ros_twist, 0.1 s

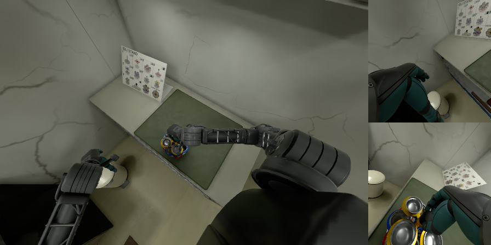R 393 -195 1014, 0 1 -100, 100 -8 0, 24, tips 15 26 124, 24 65 126, 7 66 125, -10 43 56. L 526 102 1107, 0 0 -100, -100 0 0, 96, tips 15 12 123, 21 -106 124, 4 -106 125, -13 -107 122. Base. Camera 201 -48 1674, 29 -35 -89, -76 -65 0

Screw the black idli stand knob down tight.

right_twist: {linear: {x: -0.006, y: 0.008, z: 0.010}, angular: {x: 0.07, y: 0.01, z: -1.29}}
right_gripper: {position: 0.010}
right_thumb: {thumb_x: -0.010, thumb_y: -0.071, thumb_z: 0.020}
right_index: {index_x: 0.000, index_y: 0.040, index_z: 0.010}
right_middle: {middle_x: 0.000, middle_y: 0.030, middle_z: 0.010}
right_ring: {ring_x: 0.000, ring_y: 0.000, ring_z: 0.000}
left_twist: {linear: {x: 0.000, y: 0.000, z: 0.000}, angular: {x: 0.00, y: 0.00, z: 0.00}}
left_gripper: {position: 0.096}
left_thumb: {thumb_x: 0.000, thumb_y: 0.000, thumb_z: 0.000}
left_index: {index_x: 0.000, index_y: 0.000, index_z: 0.000}
left_middle: {middle_x: 0.000, middle_y: 0.000, middle_z: 0.000}
left_ring: {ring_x: 0.000, ring_y: 0.000, ring_z: 0.000}
cmd_vel: {linear: {x: 0.000, y: 0.000}, angular: {z: 0.00}}
